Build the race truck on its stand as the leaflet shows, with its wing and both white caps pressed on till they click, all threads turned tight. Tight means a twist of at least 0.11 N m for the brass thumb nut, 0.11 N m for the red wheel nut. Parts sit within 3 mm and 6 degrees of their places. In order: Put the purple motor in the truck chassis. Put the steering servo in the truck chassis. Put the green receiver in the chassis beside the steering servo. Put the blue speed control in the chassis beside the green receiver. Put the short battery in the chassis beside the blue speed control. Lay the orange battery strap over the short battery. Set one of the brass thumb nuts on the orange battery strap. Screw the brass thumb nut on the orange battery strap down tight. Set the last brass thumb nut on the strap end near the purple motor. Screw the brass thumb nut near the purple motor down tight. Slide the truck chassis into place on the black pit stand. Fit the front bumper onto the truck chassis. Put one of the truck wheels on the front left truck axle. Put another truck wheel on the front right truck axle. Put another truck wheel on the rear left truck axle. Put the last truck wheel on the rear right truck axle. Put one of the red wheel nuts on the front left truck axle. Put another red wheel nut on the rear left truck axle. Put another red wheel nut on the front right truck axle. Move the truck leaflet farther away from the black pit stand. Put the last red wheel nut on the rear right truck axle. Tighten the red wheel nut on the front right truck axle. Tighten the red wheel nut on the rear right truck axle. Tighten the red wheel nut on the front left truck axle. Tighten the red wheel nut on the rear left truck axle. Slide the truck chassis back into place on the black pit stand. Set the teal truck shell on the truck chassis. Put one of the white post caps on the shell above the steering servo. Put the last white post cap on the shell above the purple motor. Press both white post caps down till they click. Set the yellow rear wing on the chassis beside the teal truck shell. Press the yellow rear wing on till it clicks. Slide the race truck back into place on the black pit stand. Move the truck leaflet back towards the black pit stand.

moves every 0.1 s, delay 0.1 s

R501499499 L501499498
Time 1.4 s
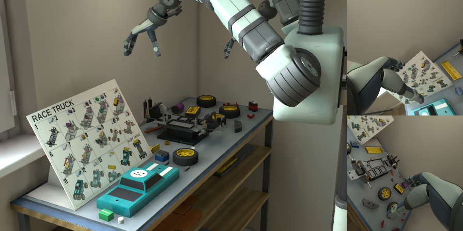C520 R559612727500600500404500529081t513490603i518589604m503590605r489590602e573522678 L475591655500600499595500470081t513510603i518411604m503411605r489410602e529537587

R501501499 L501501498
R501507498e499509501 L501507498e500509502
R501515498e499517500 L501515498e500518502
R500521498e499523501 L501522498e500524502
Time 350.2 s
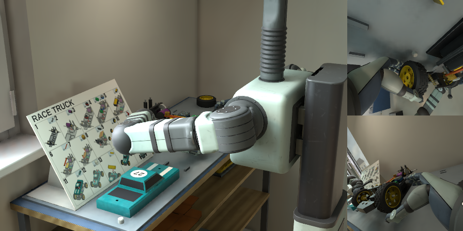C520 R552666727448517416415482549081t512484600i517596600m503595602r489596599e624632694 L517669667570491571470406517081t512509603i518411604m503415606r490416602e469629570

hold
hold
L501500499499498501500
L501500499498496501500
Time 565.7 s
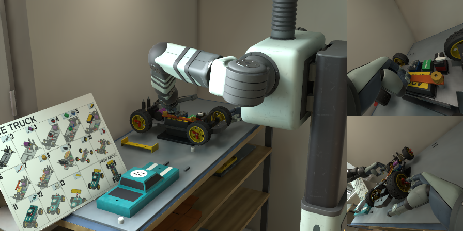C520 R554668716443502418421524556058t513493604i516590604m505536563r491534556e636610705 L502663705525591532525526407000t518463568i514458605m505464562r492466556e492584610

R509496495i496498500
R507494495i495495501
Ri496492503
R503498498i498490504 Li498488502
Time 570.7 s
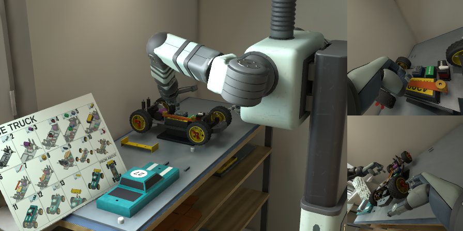C520 R560663721443502418421525556056t513493604i512586605m505536563r491534556e638605706 L502656705525592530524524406000t518463568i515459605m505464562r492466556e492577609

L501499497
R501500497
L501499498
hold
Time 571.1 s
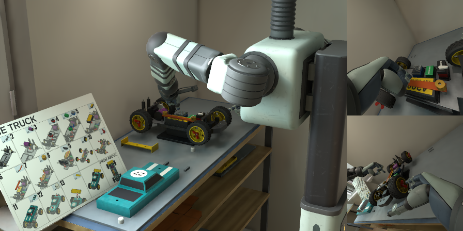C520 R560663721443502418421525556056t513493604i512586605m505536563r491534556e638605706 L502655705525592530524524406000t518463568i515459605m505464562r492466556e492576609

hold
R493509505 L500498499
R485517510501500499500
R486512507
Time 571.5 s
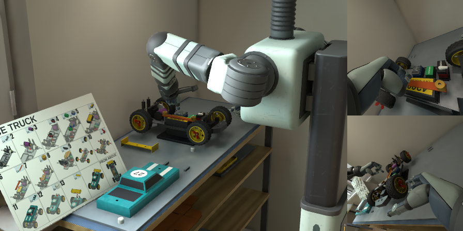C520 R557667723443502418421525556056t513493604i512586605m505536563r491534556e636610706 L502655705525592530524524406000t518463568i515459605m505464562r492466556e492576609

R495504502 L500499499
hold
hold
hold
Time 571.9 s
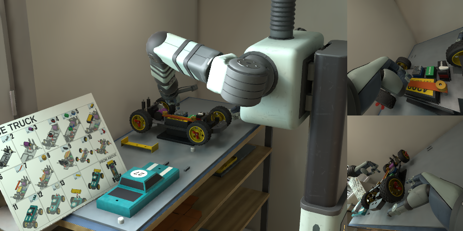C520 R556668724443503418421525556056t513493604i512586605m505536563r491534556e635611706 L502655705525592530524524406000t518463568i515459605m505464562r492466556e492576609

hold
hold
R500499499
hold
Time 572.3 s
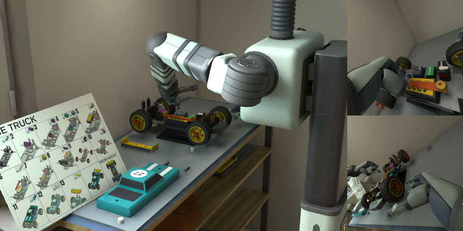C520 R556668724443503418421525556056t513493604i512586605m505536563r491534556e635611706 L502655705525592530524524406000t518463568i515459605m505464562r492466556e492576609

hold
R497498491500499500500 L500510499500499500500
R493499484500499501500 L500519500
R491499483 L500521499
R493499486 L500516499
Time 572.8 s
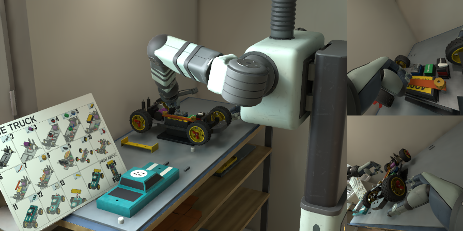C520 R554668720443502418421525555056t513493604i512586605m505536563r491534556e635611706 L502660705525592530525524406000t518463568i515459605m505464562r492466556e492581610

R498499490 L501514498
R502501493 L501512498
R504502496 L501513497
R504502498
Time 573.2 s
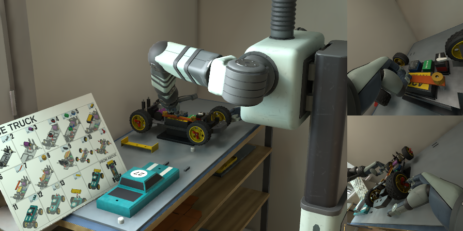C520 R553668717443502418421525555056t513493604i512587605m505536563r491534556e635611706 L502663705524591532526526407000t518463568i515461604m505464562r492466556e493584610

R505502498i500498501 Li499499500
R505501497i500496501
Li499497501
Ri499493502 Li499499500
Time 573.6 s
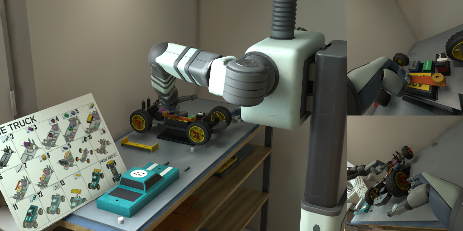C520 R555669716443502418421524556058t513493604i514590603m505536563r491534556e636610706 L502663706525591533526526407000t518463568i515462604m505464562r492466556e493584610

Ri499492503
Ri499491503 Li499498501
R502500499i499489503
R503499497
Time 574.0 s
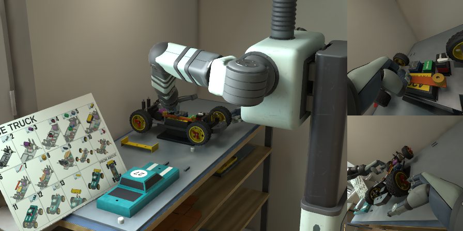C520 R555669716443503418421524556057t513493604i513589604m505536563r491534556e636610706 L502663706525591533526526407000t518463568i515462604m505464562r492466556e493584610

R505498496i499489503 Li499496501
R506498496i499488503 Li499495502
R506498496i499486504
Ri499483505 Li499496501
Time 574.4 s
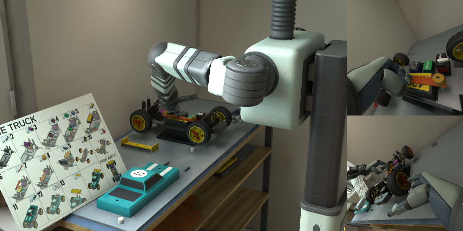C520 R556668716443503418421524556059t513493604i513593602m505536563r491534556e637609706 L502663706525591532525526407000t518463568i515462604m505464562r492466556e493584610

Ri499481505
R503499497i500479506
Ri500478506 Li498494502
Ri501477506 Li498493503
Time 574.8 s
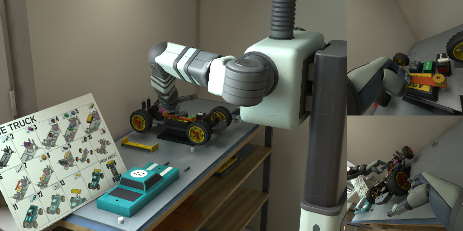C520 R556668716443503418421524556058t513493604i512591603m505536563r491534556e637609706 L502663706525591532526526407000t518463568i515462603m505464562r492466556e493584610

R505498496i501477505
R505497495i501476505
R505496495i501475505 Li499494502
R505495495i502473506 Li498492502
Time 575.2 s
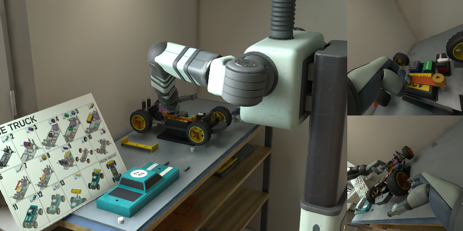C520 R556667716443503418421525556058t513493604i511591603m505536563r491534556e637608706 L502663706525591532525526407000t518463568i515463604m505464562r492466556e493584610

R505496495i503472506
Ri503470506 Li498491502
Ri504470506 Li498489503
Ri503470505 Li497488503
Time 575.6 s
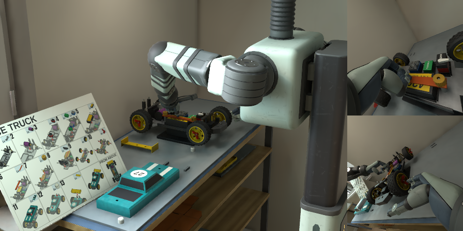C520 R557667716443503418421524556055t513493604i514585605m505536563r491534556e637607706 L502663706525591532525526407000t518463568i515461603m505464562r492466556e493583610

Li498494502
R502498495 Li499497502
R500496499i499507499 L501512497i499499501
R500496499i499513499 Li500501501
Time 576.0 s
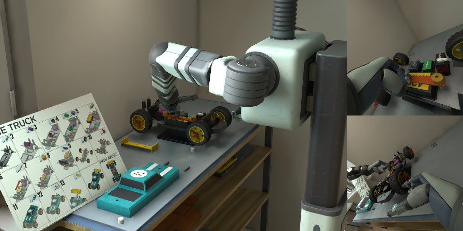C520 R558666714443502418421525556046t513493604i514566608m505536563r491534556e638606706 L502663706524591532525526407000t518463568i515460603m505464562r492466556e493584610

R499495499i499516498 Li500501500
R499495500i499513497 Li500501500
hold
hold
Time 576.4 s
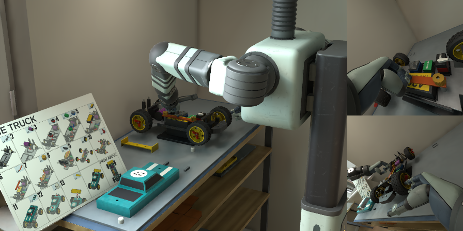C520 R558664714443502418420525555054t513493604i513582606m505536563r491534556e638605706 L502663706525591533526526407000t518463568i515462603m505464562r492466556e493584611

Li500501499
Li500502499
Li500501499
Li500501500
R499500500 Li500502500
Li500502499
Li501505497
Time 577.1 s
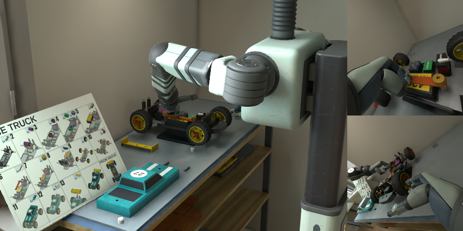C520 R557665715443502418420525555054t513493604i512582606m505536563r491534556e637605706 L502663706525591533526526407000t518463568i515463603m505464562r492466556e493584611

R500500500
Li500503499
hold
R499498499 Li501504498
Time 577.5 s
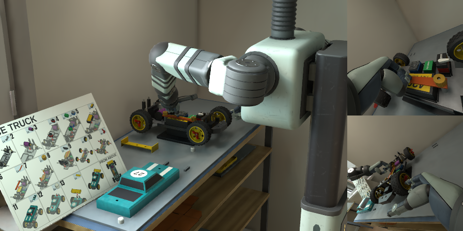C520 R557665715443502418420525555054t513493604i512582606m505536563r491534556e637605706 L502663707524591533526526407000t518463568i515463603m505464562r492466556e493584611

R498496500500500499500 Li501506497
R498496500
R498496500
R498497500 Li501506497
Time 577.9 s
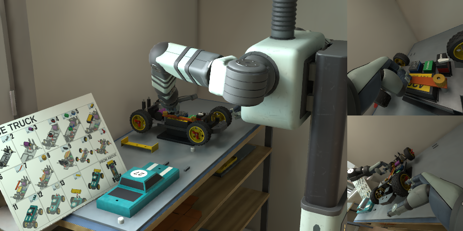C520 R557664715443503418421526555054t513493604i512582606m505536563r491534556e637604707 L502663707524591533526526407000t518463568i515464603m505464562r492466556e493584611

Li501507497
hold
R500499499 Li501508496
Li500508496
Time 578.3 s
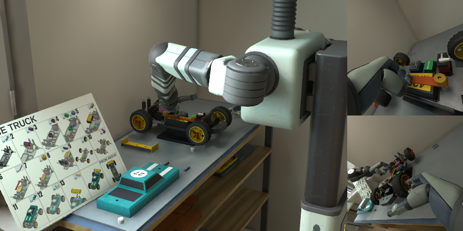C520 R556663715444503418421525555054t513493604i512582606m505536563r491534556e637604707 L501663706524591533526526407000t518463568i517465603m505464562r492466556e493584610

hold
R499498500
R498497501 Li501507496
R496497501
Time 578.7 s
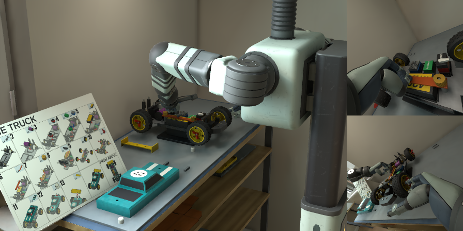C520 R556663715443503418421525555054t513493604i512582606m505536563r491534556e637603707 L502663706524591533526526407000t518463568i516466602m505464562r492466556e493584611

R496498501 Li501506497
R497498501 Li501505497
Li501504497
hold
